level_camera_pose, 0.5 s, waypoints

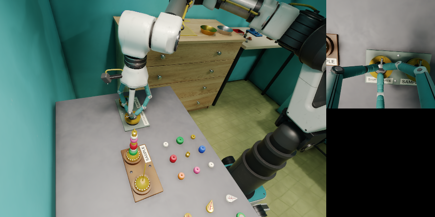R -39 449 413, 0 100 0, 5 0 100, 12, tips 0 -11 198, 11 6 198, -12 6 198. Base. Camera 493, 11 70 71, 99 -15 0
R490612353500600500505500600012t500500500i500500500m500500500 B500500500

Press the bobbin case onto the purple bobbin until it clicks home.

R491603353500600501505499600041t500484502i511508501m488508501
